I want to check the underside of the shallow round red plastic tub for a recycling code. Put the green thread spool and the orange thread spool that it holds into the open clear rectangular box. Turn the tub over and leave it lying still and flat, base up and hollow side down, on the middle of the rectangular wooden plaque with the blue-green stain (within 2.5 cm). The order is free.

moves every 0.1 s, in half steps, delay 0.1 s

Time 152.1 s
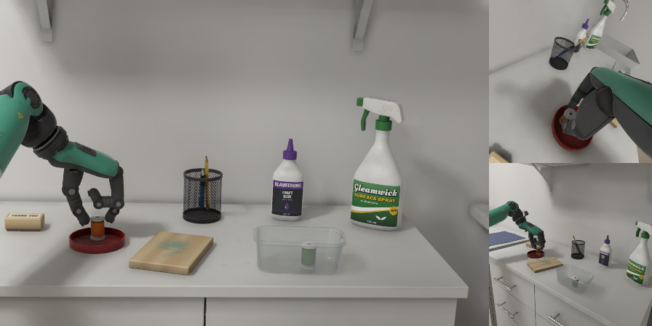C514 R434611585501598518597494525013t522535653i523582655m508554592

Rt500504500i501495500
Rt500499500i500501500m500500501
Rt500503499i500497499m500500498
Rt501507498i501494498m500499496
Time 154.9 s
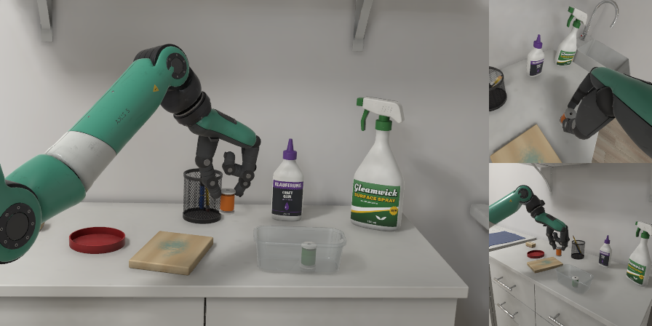C514 R501591568499598518596496529011t521537653i523580654m509556578

R587502477500498498500
R575504480
R562506485
R543506489
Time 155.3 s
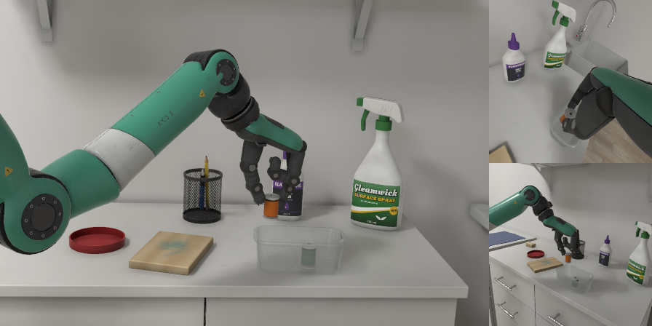C514 R517591564499598518595496530012t522536652i523580654m509556578

R525504493
R508502497
hold
R500500500500500498500
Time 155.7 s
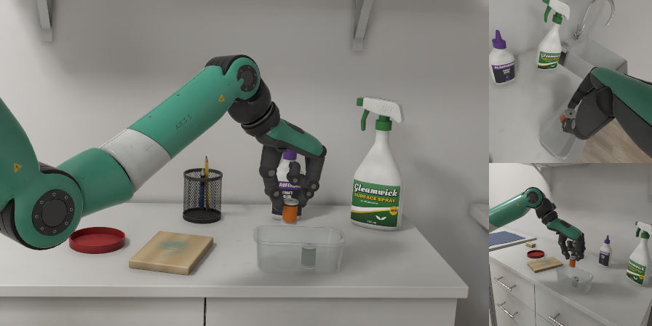C514 R524592562499598518595495530012t522536652i523580654m509556578

R500500500
R500502500
R500512500
R500528500500498500500
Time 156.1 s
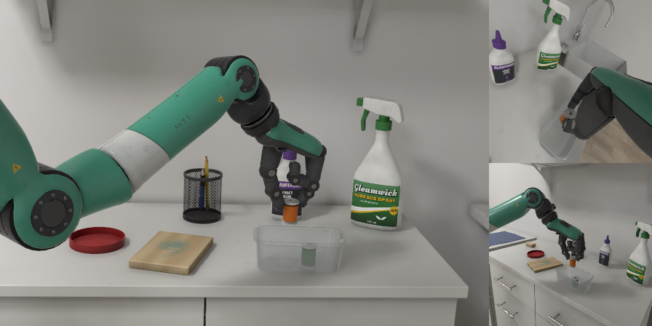C514 R524592562500598518595494530012t522536652i523580654m509556578

R500548500
R500562500
R500560500
R498550500
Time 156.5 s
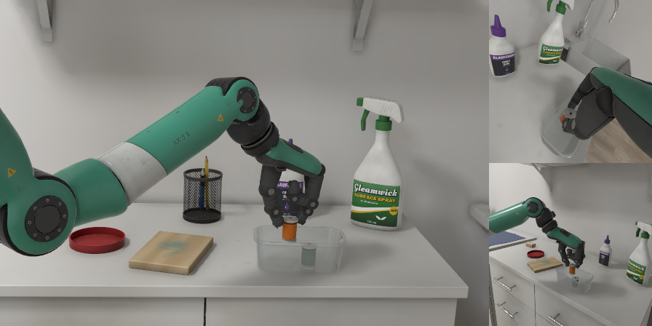C514 R524602562500598518595495531012t522536652i523580654m509556578

R500532500
R500514500t501506499i501494499
Rt500502500i500498500
R500502500t500499500i500501500
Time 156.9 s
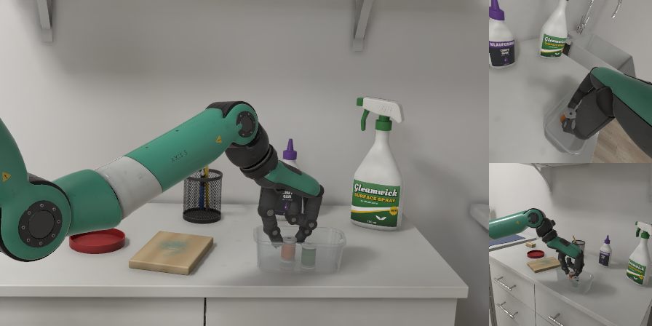C514 R524610562500598518595495531012t522536652i523580654m509556578

R500502500t500499500i500501500
Rt500498500i500502500
Rt500498500i500502500
hold
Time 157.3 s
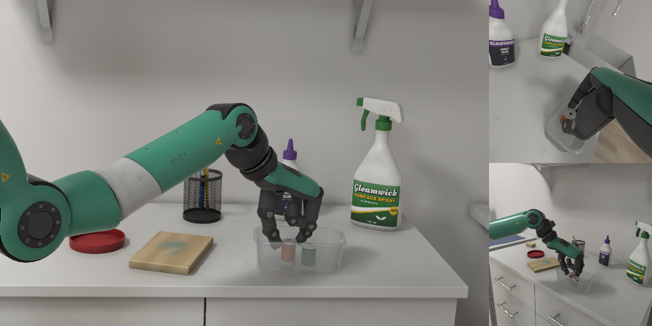C514 R524611562500598518595494531014t522535653i523582655m509556578

Rt500498500i500502500m500499504
Rt500498500m500500507
R500498500t500498500i500502500m500500507
R500490500m500500507
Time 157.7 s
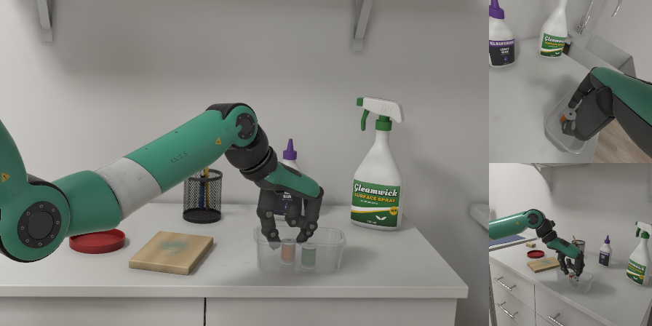C514 R524611562500598518595494531017t522533653i523584655m509555582

R500482500t500498501m500500504
R494468501502498502500
R486458502504496504500t500496500i499503500m500500503
R472456503507492507500t500491500i498509500
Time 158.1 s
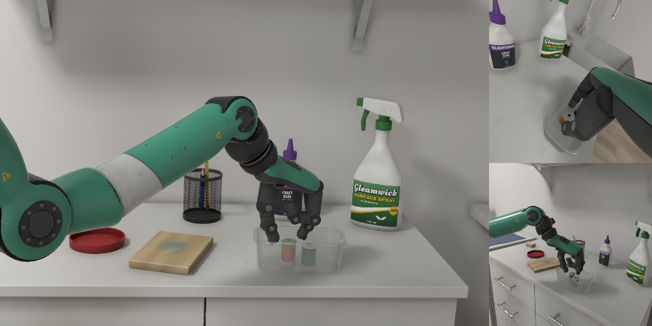C514 R523607562499598519595495531020t521530653i523586655m509555588

R453462507509488509500t500486500i498514500
R435474509513486511500t500483500i499517500m500500502
R420488511515484512500t500482500i500518500
R414496513515482514500t500482500i500518500m500499502
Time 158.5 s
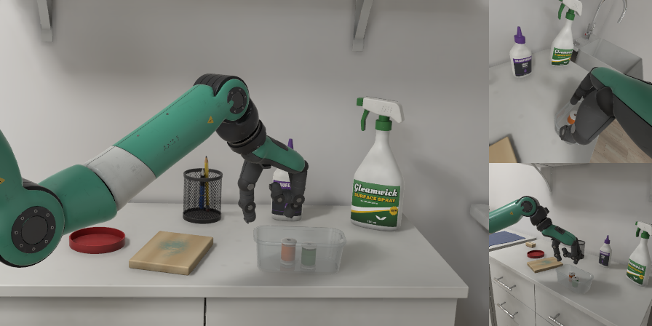C514 R513598564492596525592498539040t521518653i521599655m509555591

R412500515516480516500t500481500i500517500
R414504515516480516500i500512500
R412508515517482514500
R412512515517482514500
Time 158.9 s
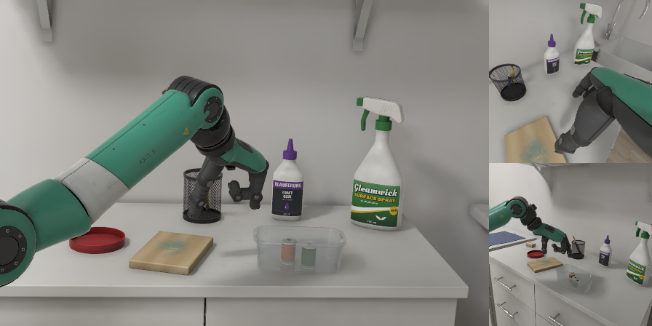C514 R493598567478591534586501551073t521495654i521622655m509554593

R412514513516480516500
R412514515516480516500
R412516515516482516500
R412520515516482516500
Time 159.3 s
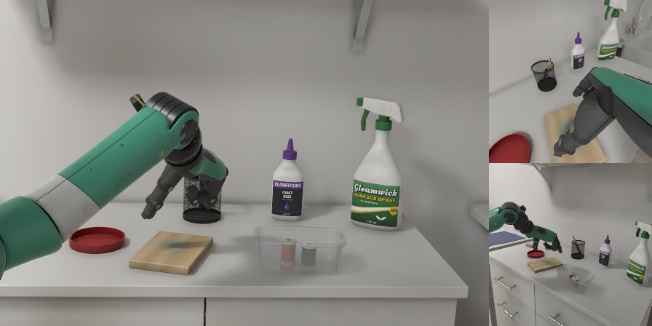C514 R470600571462583541576503565076t521493653i521623655m509554593

R414524515516480516500
R418528515516480516500
R420532513517482514500
R432534511515484512500
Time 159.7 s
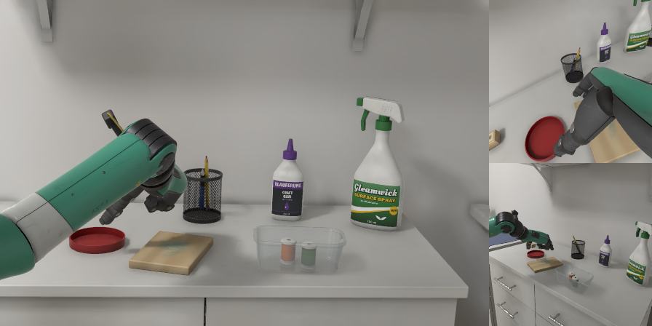C514 R453605574449574544567503574076t521493653i521623655m509554593

R449532508513488511500
R467528506509492509500
R482518502506494505500
R494508501
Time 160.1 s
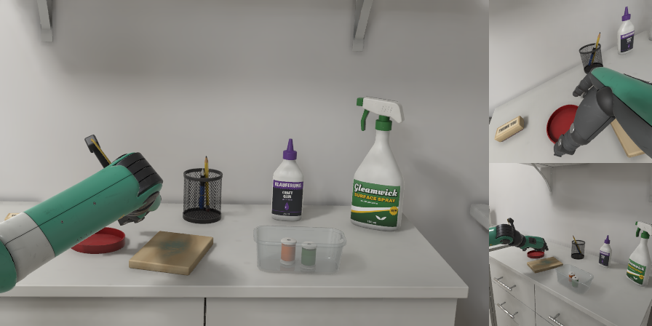C514 R441611576439565545559500580076t521493653i521623655m509554593

hold
hold
hold
R500508500
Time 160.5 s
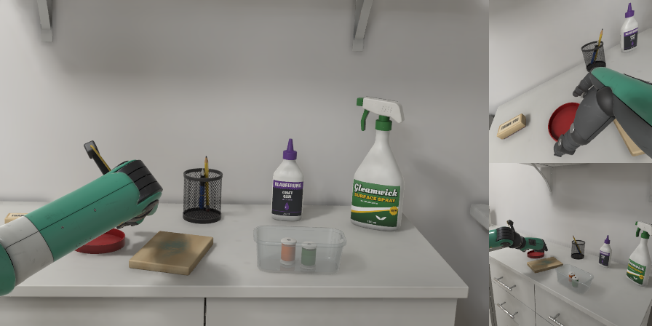C514 R440612576438564545558500581076t521493653i521623655m509554593

R500518500
R500528498
R502532498t500502500i500499500
R502524500t500508500i500493500
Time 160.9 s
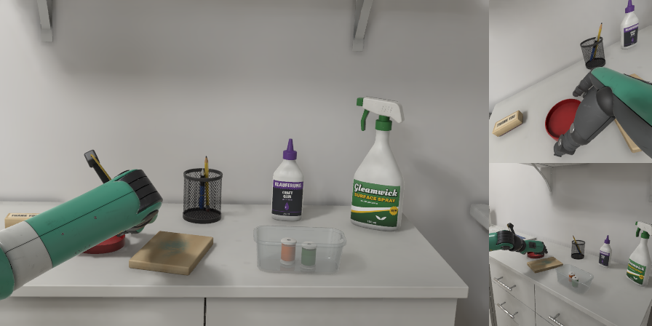C514 R440618576438564545558500581075t521493653i521622655m509554593

R500512500t500506500i500493500
R500504500i500498500m500500498
Rt500504501i500498501m500499496
Rt499506501i500495501
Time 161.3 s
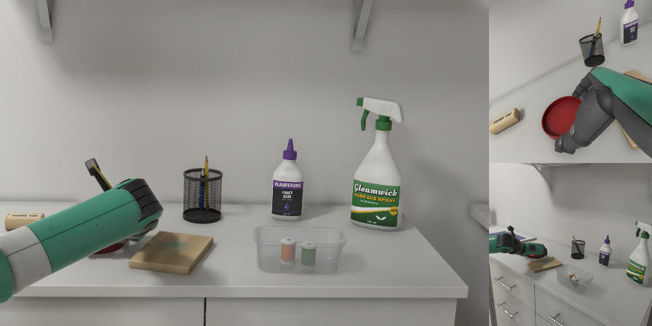C514 R440619576438564545558500581068t522498653i521618655m509554592

Rm500500496
Rt499505500m500500496
Ri500497500m500500496
Rm500500496
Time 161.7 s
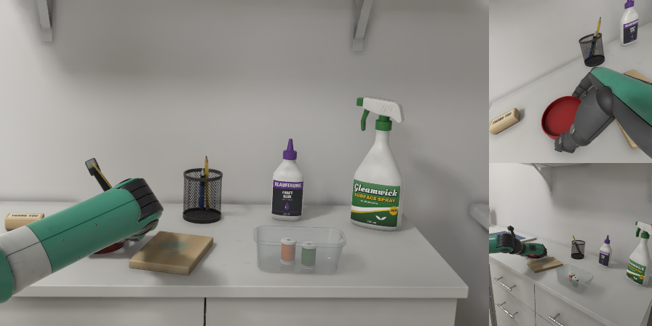C514 R440619576438564545558500581065t522500654i521616655m509554586

R498496500m500500497
R500490500498500498500m500501497
R502478500495500493500
R502468500493500489500
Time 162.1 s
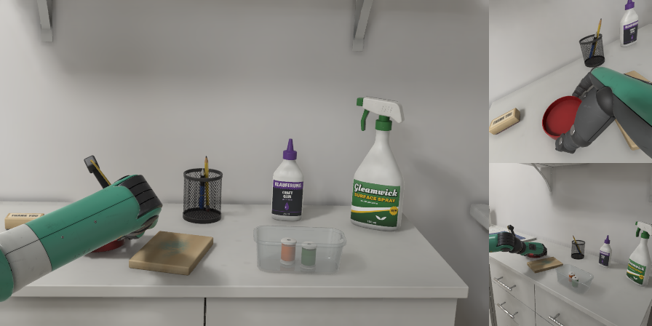C514 R440618576439566544558500581065t521500653i521617655m509554583

R504462500488500483500
R506460499484500478500
R510462499483500476500
R512466497481500476500
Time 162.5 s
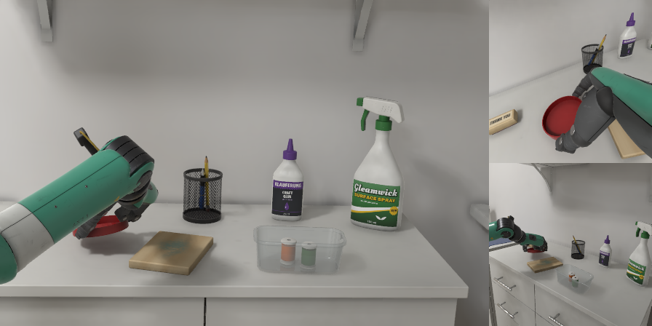C514 R442610575449578537559500581065t521500653i521617655m509555582

R517468496481498474500
R519470496481498474500
R521474496481500474500
R523476494481500474500
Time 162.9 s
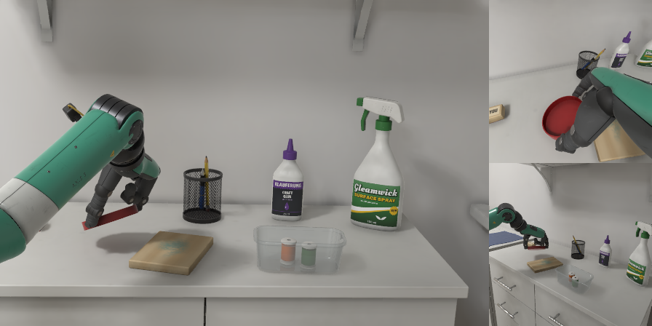C514 R446604574466591525558500581065t521500653i521617655m509555582

R525478493479500472500
R527478495479500472500t501504501i500495501
R525482493479500472500
R527484493479500472500
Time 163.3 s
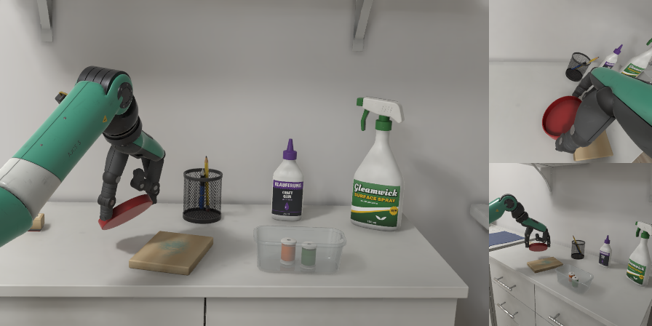C514 R453599572487599510559500581066t521500654i521617655m509555582

R527486493479498472500
R529486493479500472500
R529490493479500472500
R529492493479500474500
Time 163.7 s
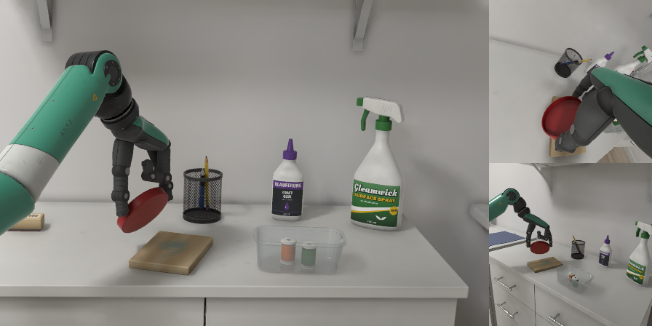C514 R460596569509599494559500581066t522500654i521616655m509555582

R527494493481500474500
R527494493481500474500
R527496493481500474500
R529500491481500472500
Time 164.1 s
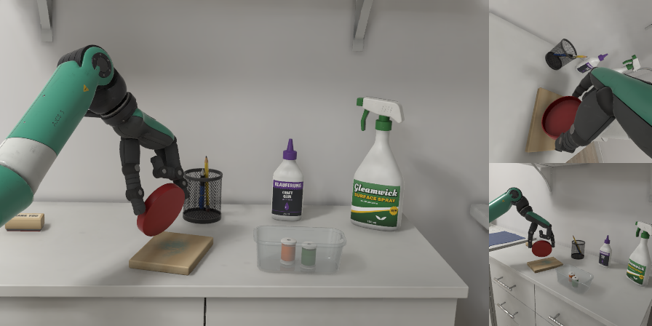C514 R468595567528594479558500581066t522500654i521616655m509555582

R529502491481500472500
R527506493481500474500
R523508494484500478500
R519508496488498481500
